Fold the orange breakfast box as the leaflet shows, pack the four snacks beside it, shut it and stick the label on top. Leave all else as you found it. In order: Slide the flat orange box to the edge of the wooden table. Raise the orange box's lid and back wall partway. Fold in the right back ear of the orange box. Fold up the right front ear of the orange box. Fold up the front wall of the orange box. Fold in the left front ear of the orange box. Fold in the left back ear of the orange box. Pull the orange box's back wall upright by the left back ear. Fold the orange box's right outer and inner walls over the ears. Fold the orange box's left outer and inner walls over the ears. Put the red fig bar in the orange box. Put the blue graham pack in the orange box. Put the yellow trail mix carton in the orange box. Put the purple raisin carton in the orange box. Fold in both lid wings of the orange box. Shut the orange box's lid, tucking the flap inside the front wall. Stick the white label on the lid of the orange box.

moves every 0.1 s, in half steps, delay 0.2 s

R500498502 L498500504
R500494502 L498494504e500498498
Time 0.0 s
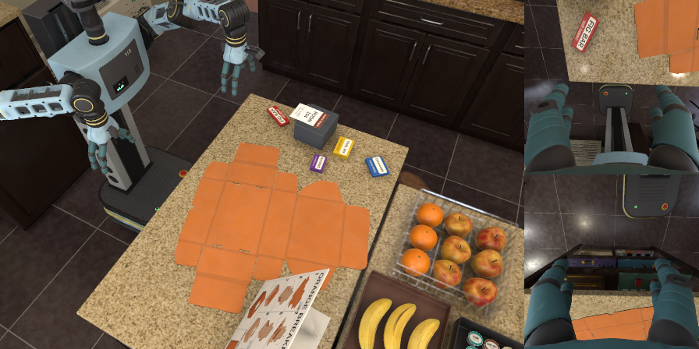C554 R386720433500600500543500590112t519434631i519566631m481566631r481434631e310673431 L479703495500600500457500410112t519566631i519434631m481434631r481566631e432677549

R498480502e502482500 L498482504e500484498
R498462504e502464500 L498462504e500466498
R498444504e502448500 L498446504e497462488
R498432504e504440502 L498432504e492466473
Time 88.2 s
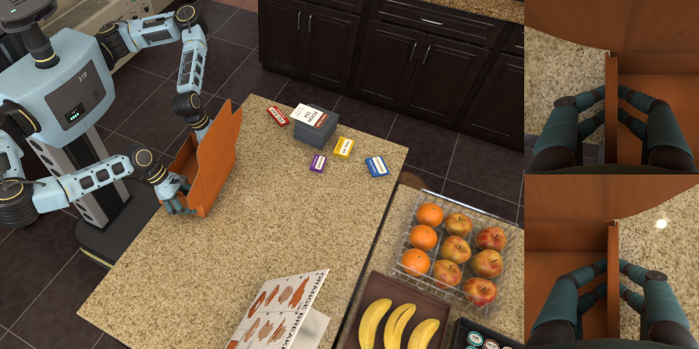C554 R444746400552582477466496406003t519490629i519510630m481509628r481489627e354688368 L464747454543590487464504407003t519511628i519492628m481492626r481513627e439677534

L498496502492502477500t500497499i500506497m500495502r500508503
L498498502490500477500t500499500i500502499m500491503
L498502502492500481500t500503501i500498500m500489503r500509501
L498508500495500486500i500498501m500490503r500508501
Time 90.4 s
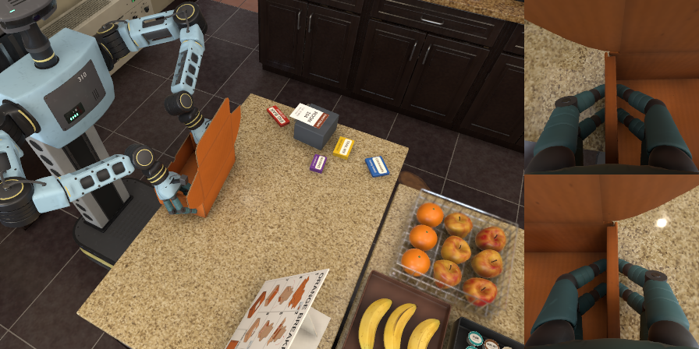C554 R444746399551583477465496406003t519490630i519509630m481509628r481489628e354688368 L465746453553583481463503407003t519510630i519490630m481491628r481512628e439678537

R550500456498518498500 L567502450500516498500e501504460
R539500463498516498500 L567502450498516498500e501508460
R524500478 L554500461498512498500
L539500471498510498500
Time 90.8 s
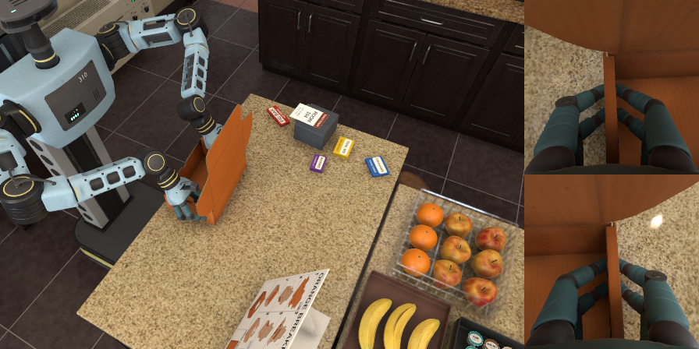C554 R453746392549583472457495410003t519490630i519509630m481510628r481489627e359688372 L476746445552583478457503410003t519509631i519490631m481491628r481512628e440678530

L521500484
hold
R498500504500500498500
Rt500512494i500477488r500507496
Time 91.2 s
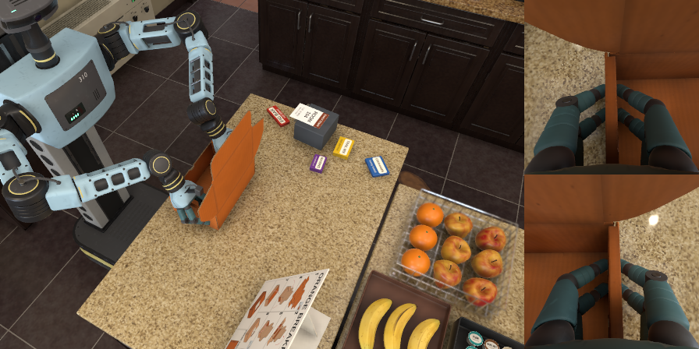C554 R455746390548582470454495411003t519491630i519510631m481510628r481489627e361688372 L481746441551583475453503412003t519510631i519490631m481491628r481512628e440679528

L500502500
hold
R498498502500500500500
hold
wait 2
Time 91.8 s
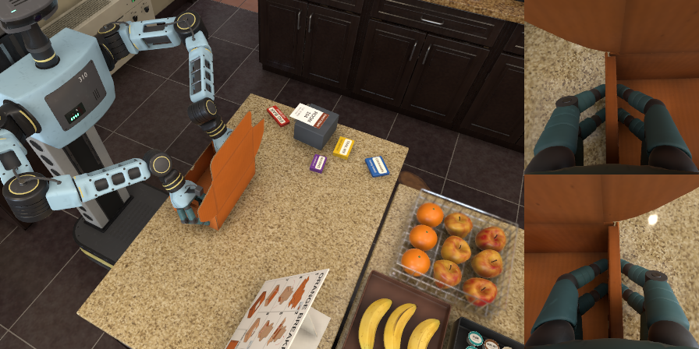C554 R455746390547583470453495412003t519490630i519510631m481510628r481489627e361688373 L482746441551582475452503412003t519510631i519490631m481491628r481512628e440680528

Rt500508497i500486494m500492496r500505498 Lt500491496i500514494m500507497r500495498
Rt500501499i500498499m500499499r500501499 Lt500498499i500502499m500501499r500499499
Rt500498500i500502500m500502500r500498500 Lt500502500i500498500m500498500r500502500
Rt500496500i500504500m500504500r500496500 Lt500504500i500496500m500496500r500504500
Rt500490501i500511500m500508501r500491502 Lt500510500i500490500m500491501r500509501
Rt500489501i500512500m500511502r500488503 Lt500524499i500476499m500477502r500523502
Rt500492501i500509500m500508502r500491503 Lt500532500i500468500m500466503r500534503
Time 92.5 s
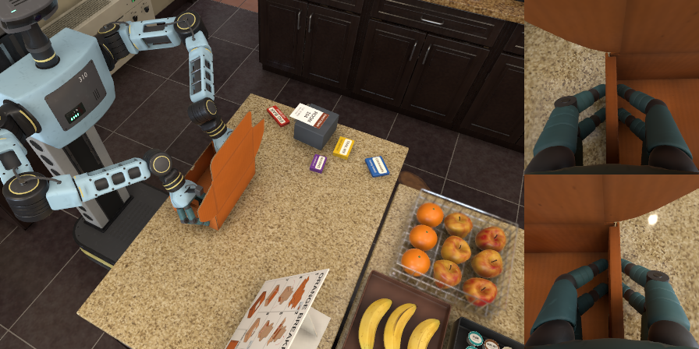C554 R455746391548583470453495412009t519488630i519513631m481513629r481487627e361688373 L482746441551582475452503412008t519512631i519488631m481489628r481514628e440680528

Ri500504499r500497502 Li500473500m500472502r500528502
Rr500499501 Lt500514500r500515501
Rt500499500r500500501
hold
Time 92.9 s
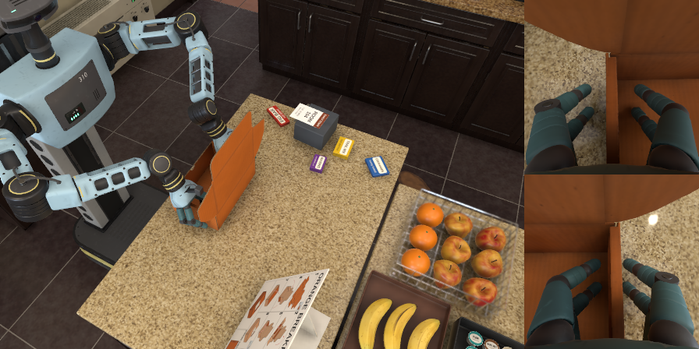C554 R455746391548583470454495412029t519478631i519523631m481522630r481477630e361688373 L482746441551582475452503412064t519542631i519461631m481462631r481542631e440680528

hold
Lm500499500
hold
R498488500500498498500i500500501 L496490502
R496460504 L494458501
R494424505 L494420505
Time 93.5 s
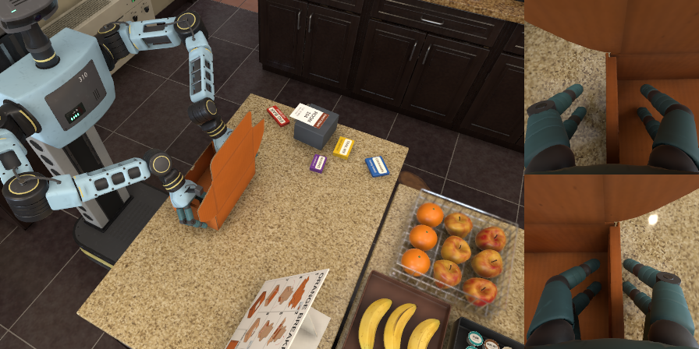C554 R455746391548583470454495412030t519477631i519523630m481522631r481477631e361688372 L482746441551582475452503412076t519546631i519454631m481454631r481546631e440680528

R487390507 L491384511
R475374506 L492374527500504500500
R451382506504500504500 L495390554500510502500
R423404505505500508500 L502420587502520504500
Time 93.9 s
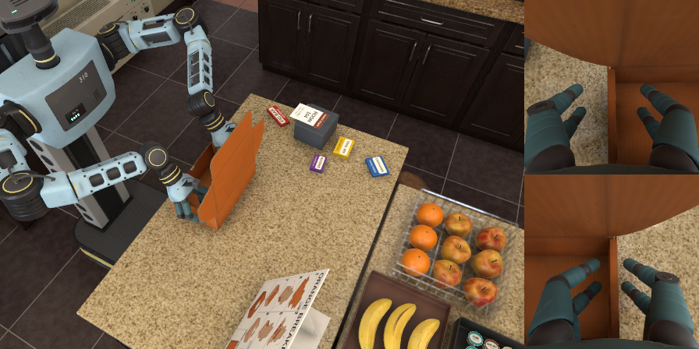C554 R454736391549582471454496411030t519477631i519523631m481522631r481477631e359684372 L481735442551582475453503412076t519546631i519454631m481454631r481546631e439675530

R393430505509500513500 L512456619502528504500
R369452505511502515500 L526484639501534506500e474522638
R355464503512502519500 L546504643501536506500
R347470501512502521500 L569516634503536506500
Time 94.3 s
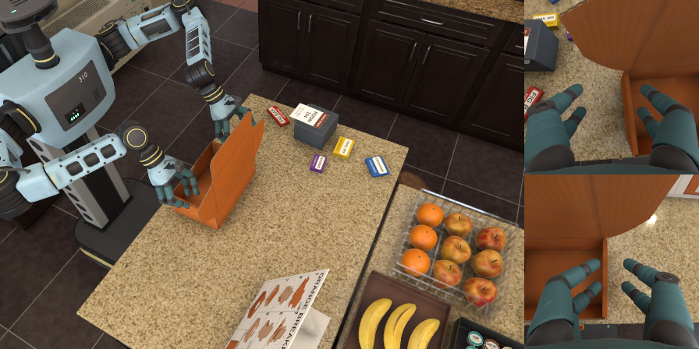C554 R441718392546585474455497411030t519477631i519523631m481522631r481477631e348677366 L482720456547583469442502418076t519546631i519454631m481454631r481546631e435673551

R345474501512500521500e400496473 L590528622503536506500
R345476501512502521500e397498479 L607534614504536504500
R345474501512502521500 L613536608504536504500
R347474501512502521500 L608538600504534502500
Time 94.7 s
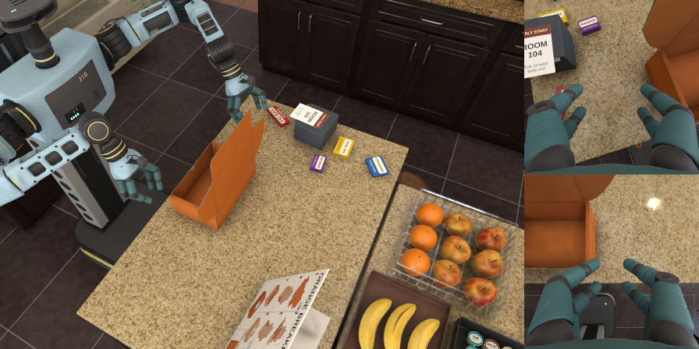C554 R419713392538590478455498411030t519477631i519523631m481522631r481477631e335677362 L491722476537585462428501430076t519546631i519454631m481454631r481546631e432678563

R353476501512500521500 L589548582504530502500
R371478501512500519500 L565552560502522500500
R398484501509500515500 L537552535
R430488502507502511500 L517540516
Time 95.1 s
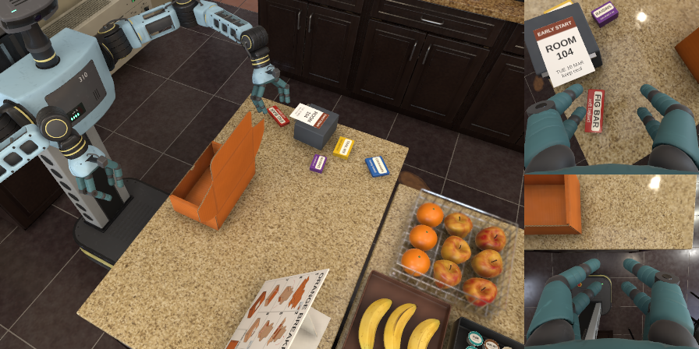C554 R393709392528595484454499411030t519477631i519523631m481522631r481477631e317678359 L509729493526586457416499446076t519546631i519454631m481454631r481546631e433684563

L506524505502502498500
R484498501
R494500499
R496500500500500502500
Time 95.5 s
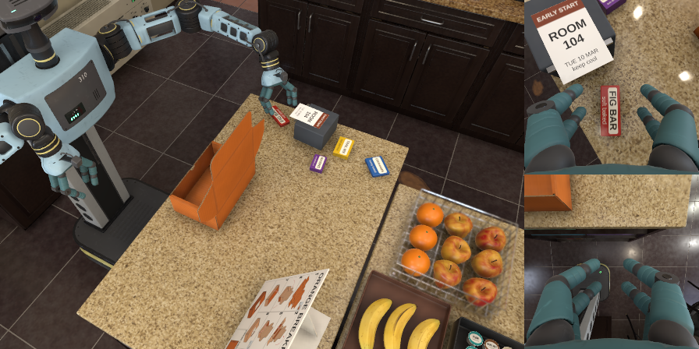C554 R379706392522597488454500411030t519477631i519523631m481522631r481477631e307681360 L514736498524587456413499451076t519546631i519454631m481454631r481546631e434687561

hold
hold
hold
R498500500 L496498502
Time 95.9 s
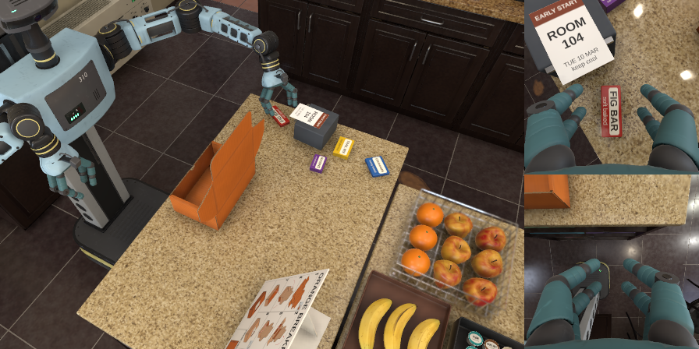C554 R379706392521597488454499411030t519477631i519523631m481522631r481477631e307681360 L514737497524587456413500451076t519546631i519454631m481454631r481546631e434687561

R496500498 L494496501
hold
hold
hold
hold
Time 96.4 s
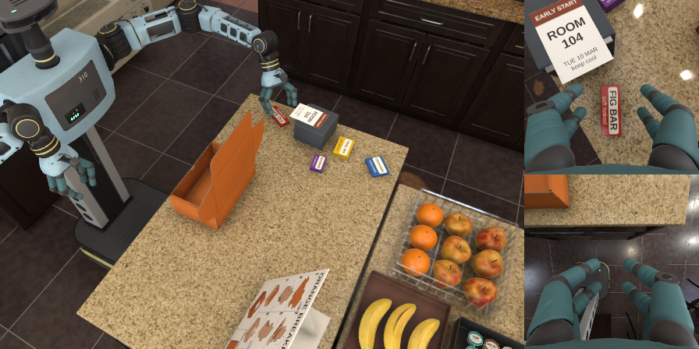C554 R379706392521597488454499411030t519477631i519523631m481522631r481477631e307681360 L513736498524587457413500451076t519546631i519454631m481454631r481546631e434687561

L498516504500496500500t500493500i500507500m500507500r500493500
L497532506500494500500t500488500i500512500m500512500r500488500
L497548506500494500500t500488500i500512500
L500552504498494500500t500488500i500512500m500512500r500489500
L498546504t500489500i500512500m500512500r500488500
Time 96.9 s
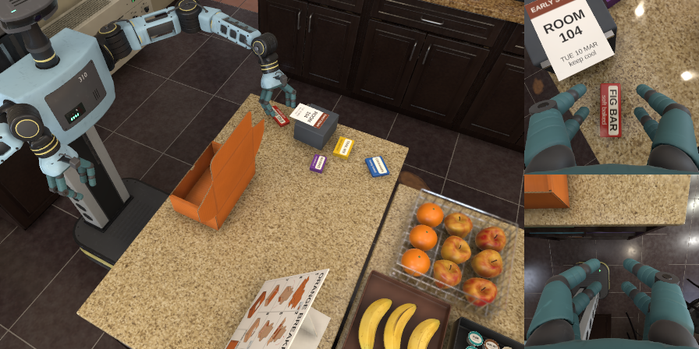C554 R379706392521597488454500411030t519477631i519523631m481522631r481477631e307681360 L513739498525587457414500449061t519538631i519461631m481461631r481540631e434687562

L498532502t500498500i500503500m500503500r500497500
L498518502t500496499i500507499m500507499r500493499
Lt500499500i500501500m500502500r500498500
Lt500494499i500507499m500507499r500493499
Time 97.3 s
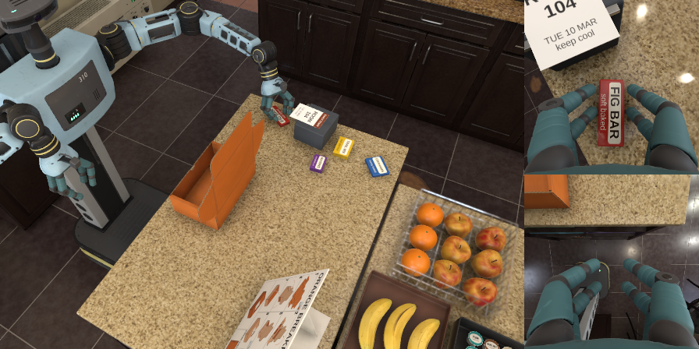C554 R379706392521597488454499411030t519477631i519523631m481522631r481477631e307681360 L513747499526586457415499448042t519529631i519471631m481471631r481530631e434690562

Lm500506499
Lt500496499i500505499m500507499r500494499
Lt500497500i500504500m500507499r500494499
Li500503500
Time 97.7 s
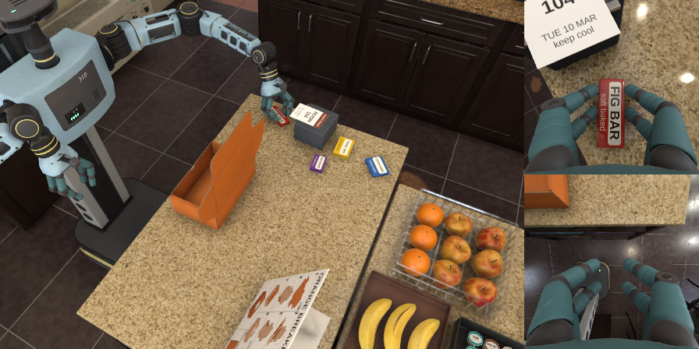C554 R379706392521597488454499411030t519477631i519523631m481522631r481477631e307681360 L513747499526586457415500448032t519524630i519476630m481473631r481526631e434690562

Lt500502501i500498501m500502500r500499500
Lm500503500r500499500
Lr500498500
Lm500504500
Lr500497500
L498500500m500505500
Lr500496500
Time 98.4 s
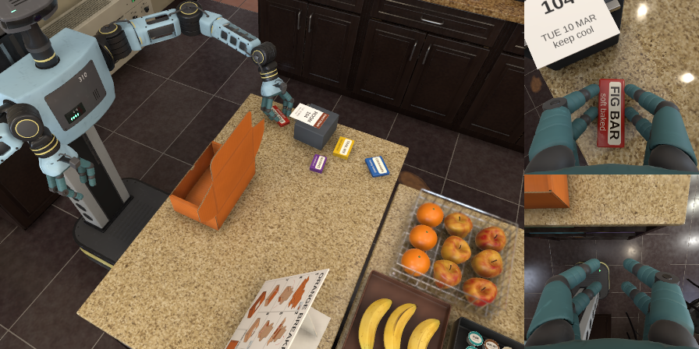C554 R379706392521597488454499411030t519477631i519523631m481522631r481477631e307681360 L513747499526587457415500448033t519525631i519476631m481473632r481527632e434690562

hold
Lm500506499r500496499
Lr500496499
Lm500507499r500495499
L496484498e500490498
L491456493r500495499e500480500
L476426480500496500500m500507498e493466507
L451410460500490500500m500507498r500494498
L427412435500482500500
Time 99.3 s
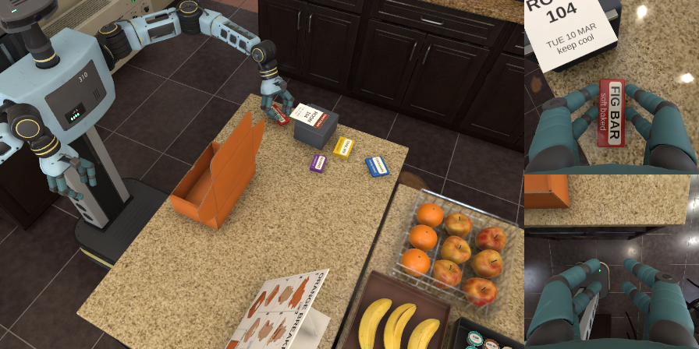C554 R379706392521597488454499411030t519477631i519523631m481522631r481477631e307681360 L512742497526587457415499447033t519525631i519476631m481474632r481526632e433688563

L407422416500476500500m500507498
L394432402500474500500r500493498
L386438398500474500500m500507498
L389442392500472500500r500492498
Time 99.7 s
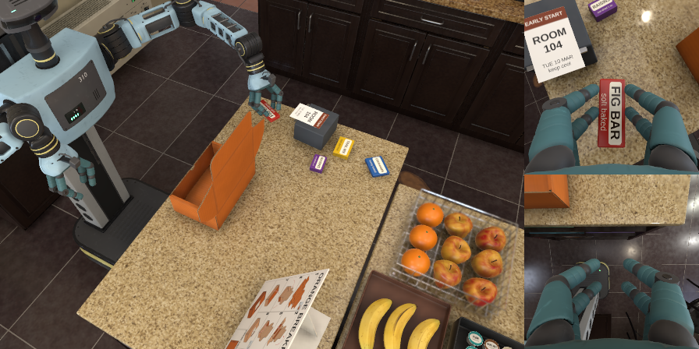C554 R379706392521597488454499411030t519477631i519523631m481522631r481477631e307681360 L501730487531587460421500439033t519525631i519476631m481474631r481527631e432683565

L398450385500472502500e518452433
L413458372498472502500m500508498e522446406
L426470361498472502500r500492498e521446379
L435478352500472500500r500491498
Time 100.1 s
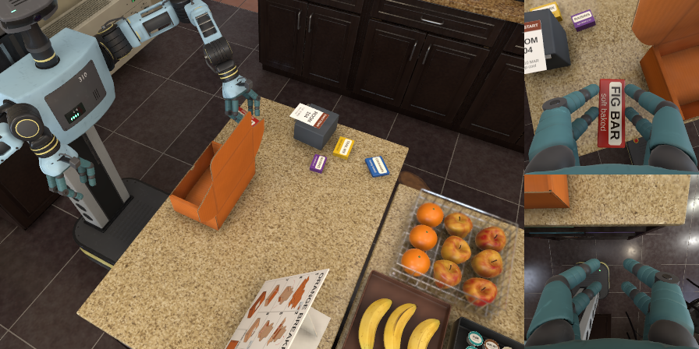C554 R379706392521597488454499411030t519477631i519523631m481522631r481477631e307681360 L484720468537587466432500427033t519525631i519476631m481474631r481526631e433676559

L441482348500472500500
L445490353498474500500
L450502365498476500500
L459526392498482500500m500509498r500490498
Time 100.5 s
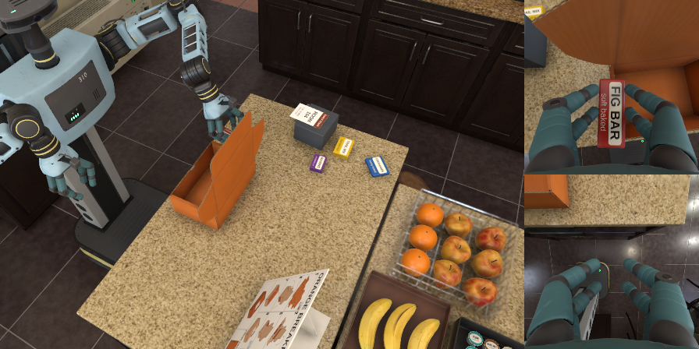C554 R379706391521597488454499411030t519477631i519523631m481522631r481477631e307681360 L473717441542587474446500416033t519525631i519476631m481474631r481526631e436667531

R498498504 L472560427498488500500
L485590461498492500500
L493612485r500490498
L498614498r500489498e510544483
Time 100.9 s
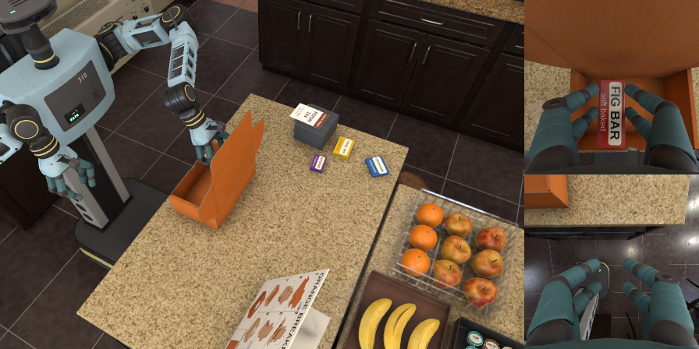C554 R378706391521597488454500411030t519477631i519523631m481522631r481477631e307681360 L467725425544587478454500411033t519525631i519476631m481474631r481526631e434669514

L500604502e507538487
L498580504
L498554504m500510498r500489498
L498530504
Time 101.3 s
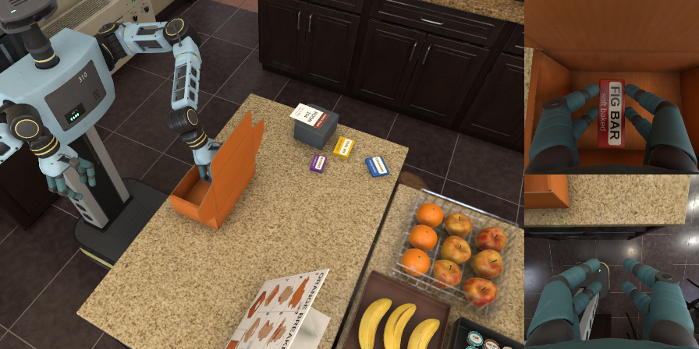C554 R379706392521597488454500411030t519477631i519523631m481522631r481477631e307681360 L467741424544587478455500411033t519525631i519476631m481474631r481526631e436675511

hold
Lr500489498
Lm500511498
hold
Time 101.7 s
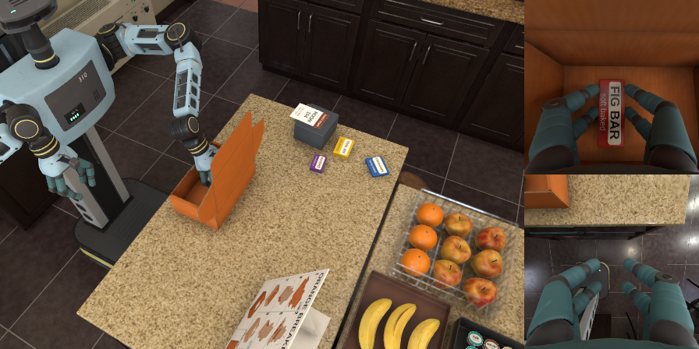C554 R378706392521597488454500411030t519477631i519523631m481522631r481477631e307681360 L467746424544587477455500411033t519525631i519476631m481474632r481525632e436677511

Lr500489497
Lm500512497
Lr500488497
L500498504
hold
L502498504m500513496r500488496
hold
L500500504
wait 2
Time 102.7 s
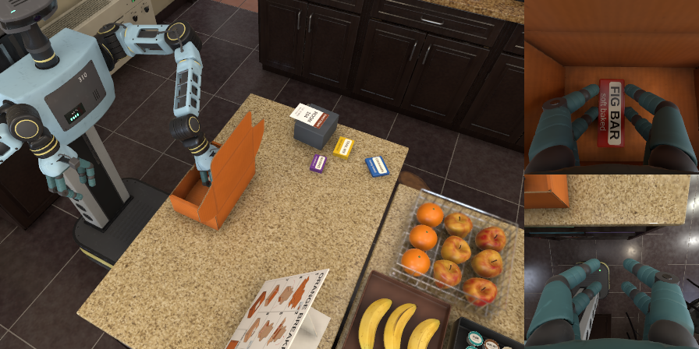C554 R379706392521597488454500411030t519477631i519523631m481522631r481477631e307681360 L468746425544587477455500411033t519525631i519476631m481474631r481526631e436677511

Lm500513496
Lt500509500i500491500m500504498r500496498
Lt500510500i500490500m500501498r500499498
Lm500500498r500500498
Li500495500m500498499r500501499
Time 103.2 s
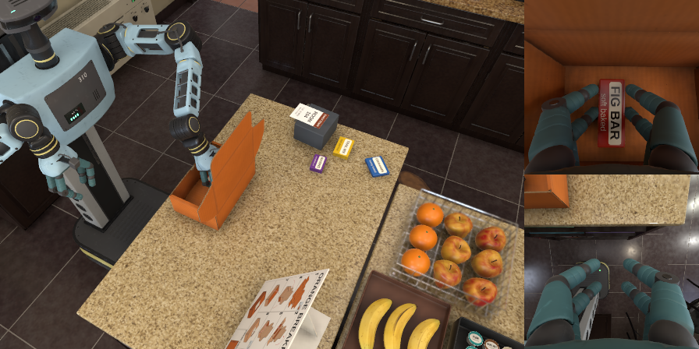C554 R379706392521597488454500411030t519477631i519523631m481522631r481477631e307681360 L467747425544587477455500411044t519531631i519471631m481474631r481527631e436677511

Lm500497500r500503500
Lm500496500r500504500
Lm500495501r500505501
Lm500495501r500505501
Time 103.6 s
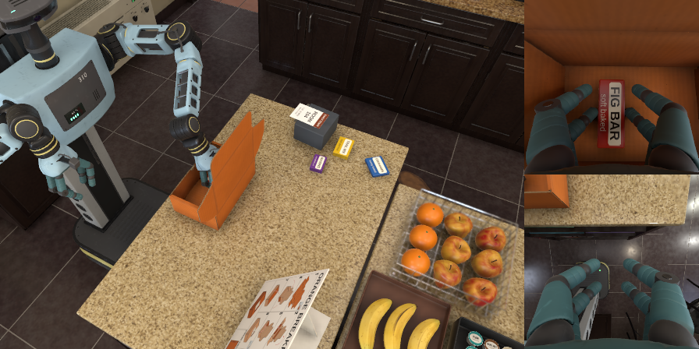C554 R378706392521597488454500411030t519477631i519523631m481522631r481477631e307681360 L467747425544587477455500411052t519534631i519466631m481472630r481528630e436677511

L498488504m500496501r500504501
L496456504m500497501
L494418505
L491382511
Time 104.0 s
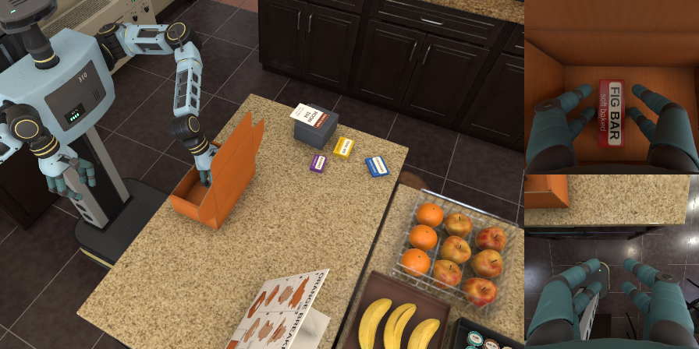C554 R379706391521597489454500411030t519477631i519523631m481522631r481477631e307681360 L467745425544587477455500411052t519534631i519466631m481466631r481534631e436677511

L486368525r500501500
L475378552502500504500
L467402581503500506500
L456432615507500511500
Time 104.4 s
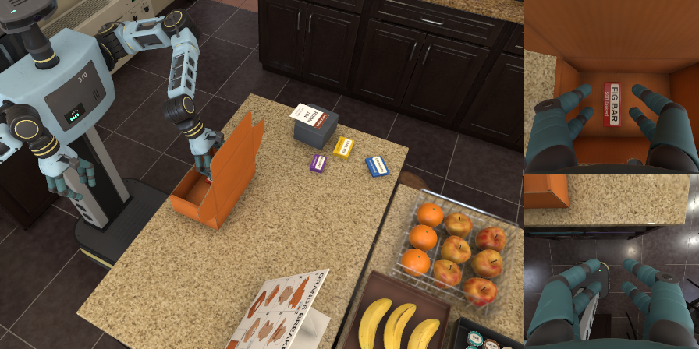C554 R378706391521597489454500411030t519477631i519523631m481522631r481477631e307681360 L465725428544587477455499411052t519534631i519466631m481465631r481534631e435668517

L450456638507500513500
L444468654509500515500e490484636
L442474658509500517500
L440474659511500517500
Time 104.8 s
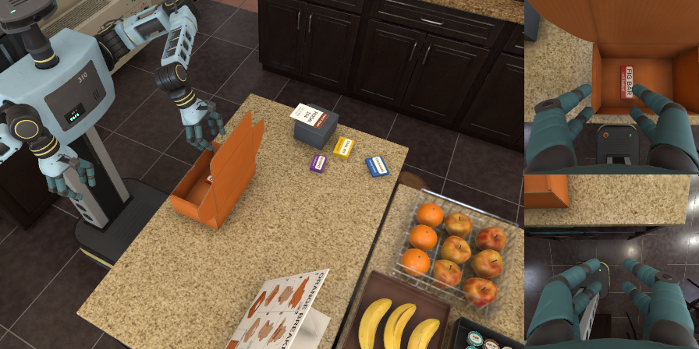C554 R379706392521597489454500411030t519477631i519523631m481522631r481477631e307681360 L457715448539590479454499411052t519535631i519466631m481465631r481534631e434663537

L440476659511500517500
L442476658511500517500
L442476656511500517500
L445476652511500515500
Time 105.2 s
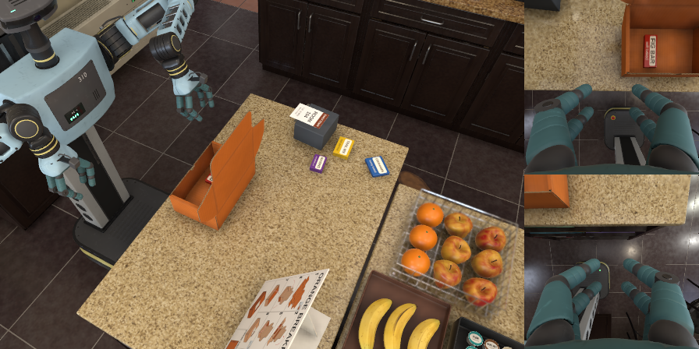C554 R379706392521597489454500411030t519477631i519523631m481522631r481477631e307681360 L447711475531594483454499411052t519535631i519466631m481465631r481534631e429666560

L448478638509500515500
L458484611509498513500
L469490578
L484494543
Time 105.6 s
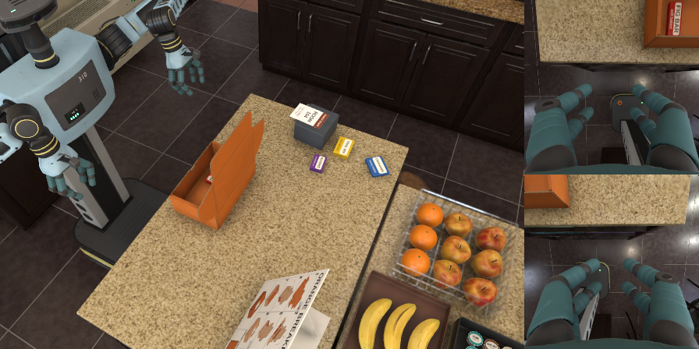C554 R379706392521597489454500411030t519477631i519523631m481522631r481477631e307681360 L439707496525596486454499411052t519535631i519466631m481465631r481534631e422673575

hold
hold
hold
hold
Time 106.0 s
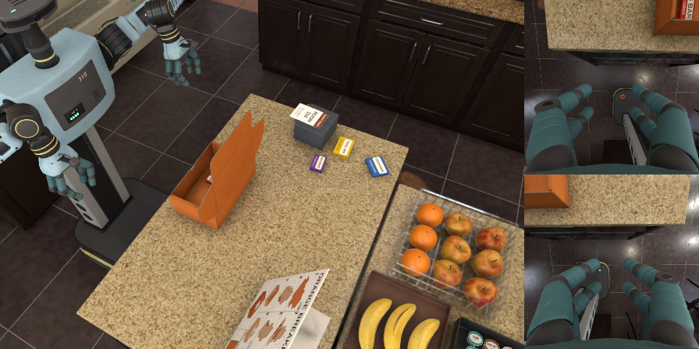C554 R379706392521597488454500411030t519477631i519523631m481522631r481477631e307681360 L436706503522597488455499411052t519535631i519466631m481465631r481534631e417678581

hold
hold
L496500500
hold
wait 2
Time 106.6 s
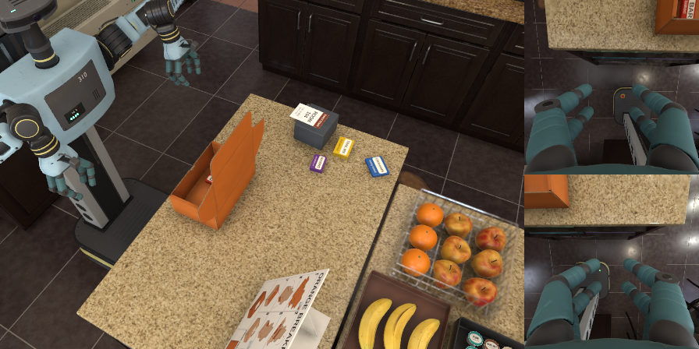C554 R379706392521597488454500411030t519477631i519523631m481522631r481477631e307681360 L436706503522597489455500411052t519535631i519466631m481465631r481534631e418677581

hold
B503503497
B510511490
B519522481
B528532472
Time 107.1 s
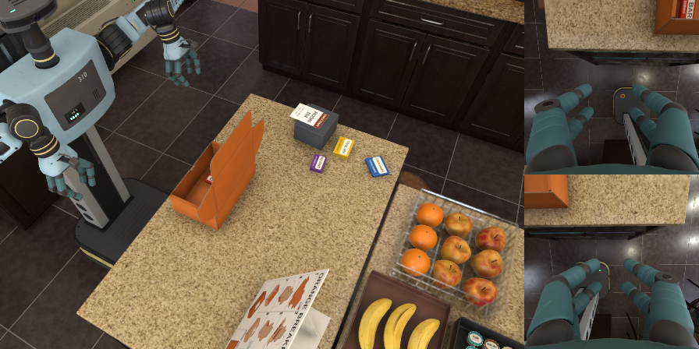C554 R379706392522597488453500412030t519477631i519523631m481522631r481477631e308681361 L437706502522597489454500411052t519535631i519466631m481465631r481534631e421677581

B535539465
B541544460
B544547457
B544548456
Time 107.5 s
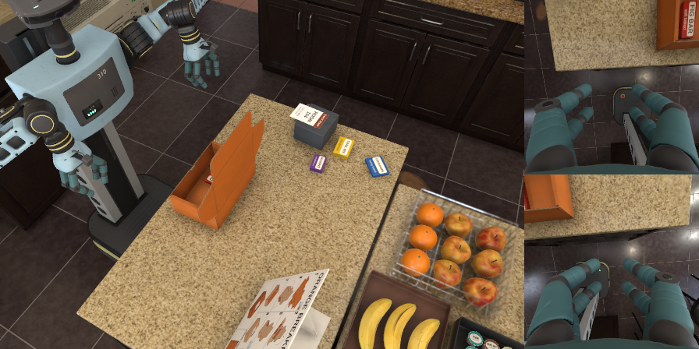C554 R390706395520597486445499417030t519477631i519523631m481522631r481477631e315681370 L458706499520597486446500416052t519535631i519466631m481465631r481534631e448677579

B542546458
B538542463
B532535469
B523527476
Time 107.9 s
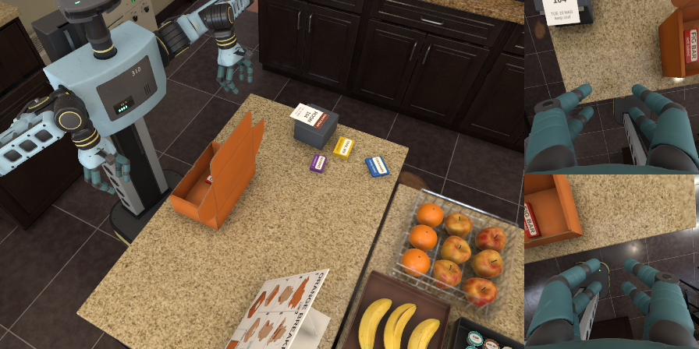C554 R403706397518597484435499424030t519477631i519523631m481522631r481477631e326681382 L484707492518597484436500423052t519535631i519466631m481465631r481534631e483677572

B514517484
B506507493
hold
hold
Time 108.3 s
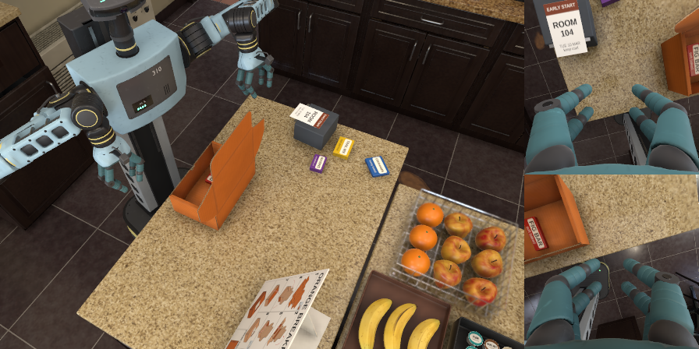C554 R408706397517597483431499427030t519477631i519523631m481522631r481477631e330681386 L494707488517597483432500427052t519535631i519466631m481465631r481534631e497677568

hold
hold
hold
hold
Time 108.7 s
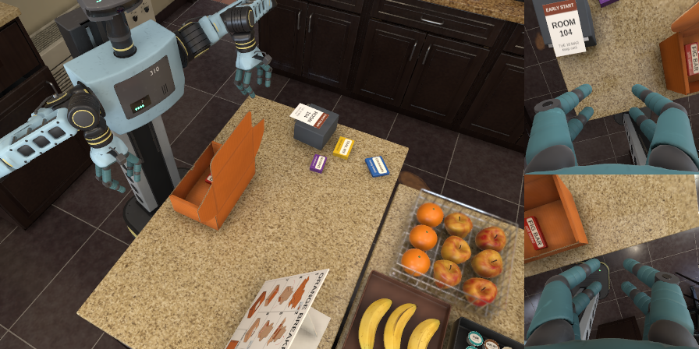C554 R407706397517597483431500427030t519477631i519523631m481522631r481477631e330681386 L493706488518597483432500427052t519535631i519466631m481465631r481534631e497677569

hold
L502500498t500501500i500498500m500499500r500501500
L527506486496502496500t500513500i500487500m500487500r500513500
L561514471493506491500t500521500i500478500m500479500r500522500
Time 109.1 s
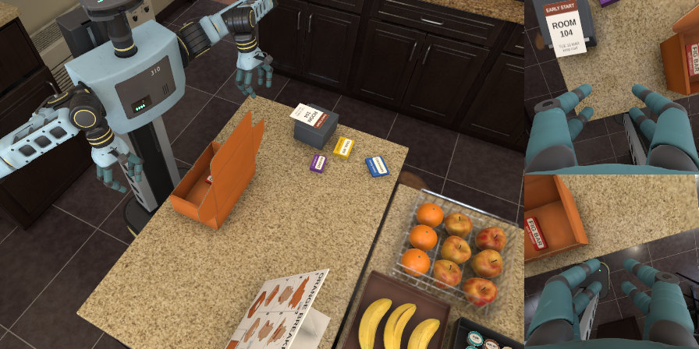C554 R408706397517597483431500427030t519477631i519523631m481522631r481477631e330681386 L493706488518597483432500427052t519535631i519466631m481465631r481534631e497677569

L596520454487508487500t500519500r500520500
L619526442483510484500
L634528435479512482500
L640530434480512480500
